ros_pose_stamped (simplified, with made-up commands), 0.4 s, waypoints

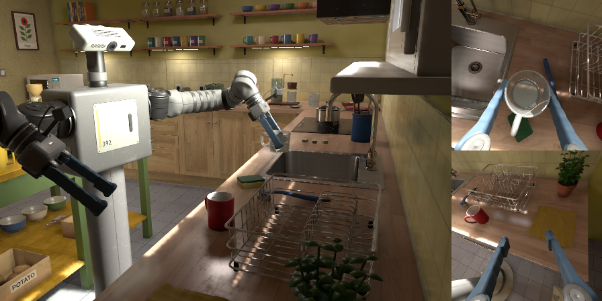R 502 -378 221, 56 47 -68, 64 -77 0, 83. L 518 396 181, 54 15 -83, 28 -96 1, 77. Camera 1104 -815 492, -55 80 -25, 83 56 -1
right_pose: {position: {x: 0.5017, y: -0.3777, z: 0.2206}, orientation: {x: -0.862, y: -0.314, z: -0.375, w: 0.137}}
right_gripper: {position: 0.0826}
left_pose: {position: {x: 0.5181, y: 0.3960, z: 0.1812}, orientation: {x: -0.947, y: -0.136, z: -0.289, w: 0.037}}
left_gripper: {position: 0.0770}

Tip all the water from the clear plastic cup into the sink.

right_pose: {position: {x: 0.5018, y: -0.3778, z: 0.2205}, orientation: {x: -0.862, y: -0.314, z: -0.374, w: 0.137}}
left_pose: {position: {x: 0.5047, y: 0.5048, z: 0.1556}, orientation: {x: -0.924, y: -0.246, z: -0.282, w: 0.075}}
left_gripper: {position: 0.0742}
